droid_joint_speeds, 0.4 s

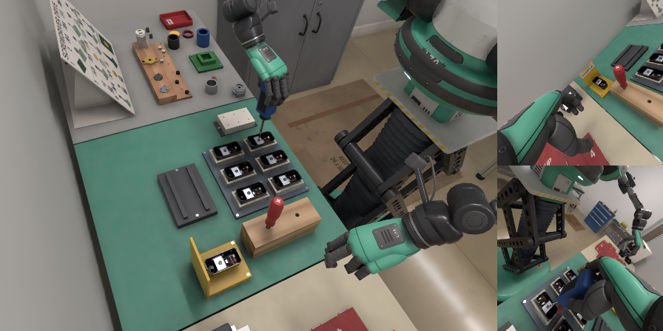R joints 52 69 -56 110 116 -79 -78, 367 -198 1004, -3 8 -100, -36 93 9, 36, tips 17 20 124, 19 71 125, 4 71 125, -13 67 121, -27 67 109. L joints 110 81 -121 129 59 -47 45, 441 243 1005, -1 -3 -100, -97 26 0, 54, tips 15 -12 124, 23 -81 125, 6 -81 126, -10 -40 66, -21 -40 59. Torso joints 345. Base. Camera 775 337 1584, -35 -49 -80, -89 45 11

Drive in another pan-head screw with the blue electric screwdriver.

[0.02, -0.02, 0.03, 0.09, -0.02, 0.09, 0.22, 0.79, -0.004, -0.003, 0.000, 0.000, 0.000, 0.000, 0.000, 0.000, 0.000, 0.000, 0.000, 0.000, 0.000, 0.000, 0.000, 0.00, 0.00, 0.00, 0.00, 0.00, 0.00, 0.00, 0.44, 0.000, 0.000, 0.000, 0.000, 0.000, 0.000, 0.000, 0.000, 0.000, 0.000, 0.000, 0.000, 0.000, 0.000, 0.000, 0.000, 0.000, 0.000, 0.000]
